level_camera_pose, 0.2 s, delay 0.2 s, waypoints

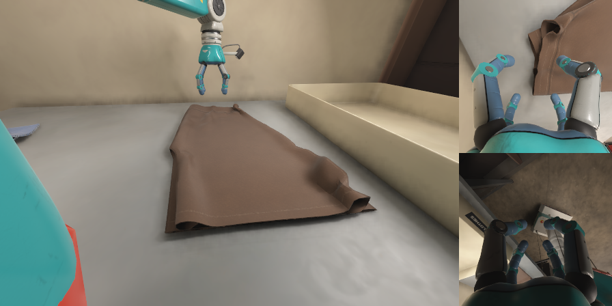R 474 -19 -119, 0 100 1, -92 1 -40, 40, tips 0 -27 123, 27 0 123, 0 27 123, -27 0 123. L -55 118 597, 0 99 -10, 77 -7 -64, 85, tips 0 50 123, 50 0 123, 0 -49 123, -50 0 123. Base. Head 43 32. Camera 992, 0 52 85, 100 0 0
R618495220500600501408501460040t500500500i500500500m500500500r500500500 L486529399500599490577493436085t500500500i500500500m500500500r500500500 B500500500 E500500

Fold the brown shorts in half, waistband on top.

R618495220500600501408501460041 L486530398500599490579493439086r500500499
